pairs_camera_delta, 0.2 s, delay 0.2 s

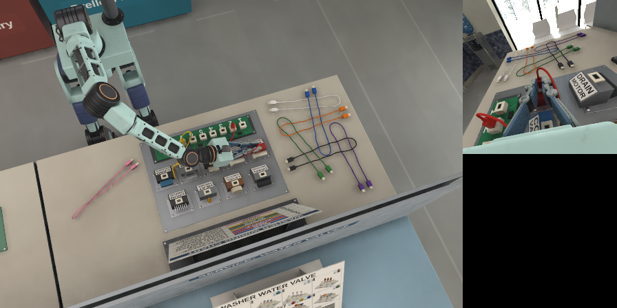R 88 -29 1609, 86 -15 49, 33 89 -31, 11. Base. Camera 1550, 3 -37 -93

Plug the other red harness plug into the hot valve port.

position x=+1 y=+5 z=+9 rotation rx=-0.2 ry=-0.5 rz=+0.4 grip=-11 | base forward=+0 left=+0 turn_left=+0.0
